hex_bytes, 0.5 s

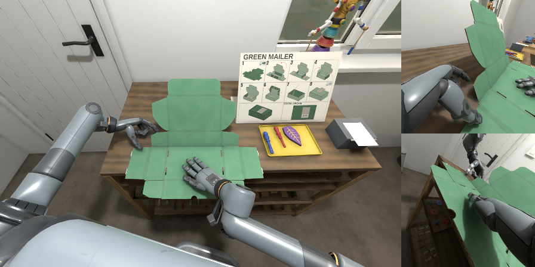R 4 652 257, -13 97 18, -61 -22 76, 28, tips 57 103 74, 33 142 97, 6 153 101, -22 143 99. L -223 595 441, 61 71 -35, -51 1 -86, 56, tips 17 3 124, 28 -96 125, 6 -44 75, -13 -40 67. Base. Head 15 52. Camera 1400, 0 79 62, 100 0 0

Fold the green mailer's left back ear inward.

800800800800800800DD28008008008008037F98008008008018047F08F79B480B74B4BAA2469A800800800800800800800800800800800800800800800800800
